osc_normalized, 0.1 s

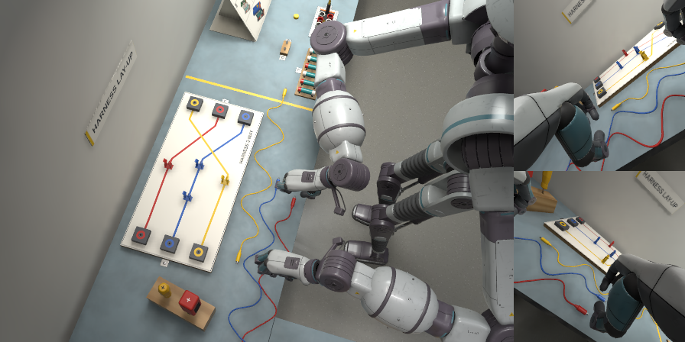R 432 263 93, 6 -10 -99, 100 3 6, 13, tips 24 34 133, 26 81 135, 8 54 93. L 437 529 93, 20 13 -97, -98 2 -20, 13, tips 24 -34 134, 26 -82 135, 8 -55 93. Base. Camera 454 851 1495, 8 -41 -91, -96 -27 4

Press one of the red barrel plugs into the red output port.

[-0.006, 0.007, -0.008, 0.000, 0.000, 0.000, 0.79, 0.000, 0.000, 0.000, 0.000, 0.000, 0.000, 0.000, 0.000, 0.000, -0.005, 0.001, -0.002, 0.000, 0.000, 0.000, 0.77, 0.000, 0.000, 0.000, 0.000, 0.000, 0.000, 0.000, 0.000, 0.000, 0.000, 0.000, 0.000]
